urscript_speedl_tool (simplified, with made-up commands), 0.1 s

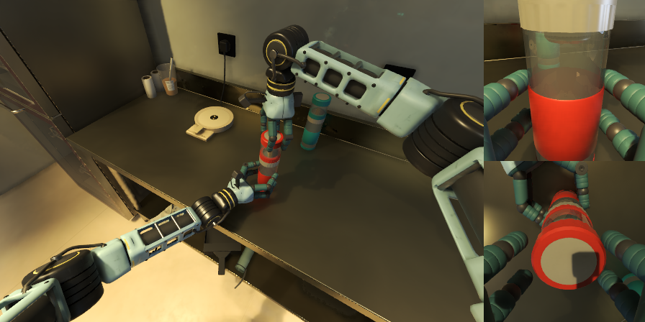R 84 367 440, 0 100 0, -14 0 99, 57, tips 18 -36 131, 19 37 131, -19 37 131, -19 -36 131. L 76 516 440, 78 0 63, 63 0 -78, 50, tips 19 34 131, 19 -32 130, -19 -32 130, -19 34 130. Base. Camera 588, 0 72 69, 100 0 0

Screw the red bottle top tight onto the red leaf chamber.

right: speedl(in_tool([0.000, 0.000, 0.000, 0.00, 0.00, -0.04]), a=5)
right: rq_move(126)
right: set_thumb([0.000, 0.000, 0.000])
right: set_index([0.000, 0.000, 0.000])
right: set_middle([0.000, 0.000, 0.000])
right: set_ring([0.000, 0.000, 0.000])
left: speedl(in_tool([0.000, 0.000, 0.000, 0.00, 0.00, 0.00]), a=5)
left: rq_move(175)
left: set_thumb([0.000, 0.000, 0.000])
left: set_index([0.000, 0.000, 0.000])
left: set_middle([0.000, 0.000, 0.000])
left: set_ring([0.000, 0.000, 0.000])
set_base([0.000, 0.000, 0.00])
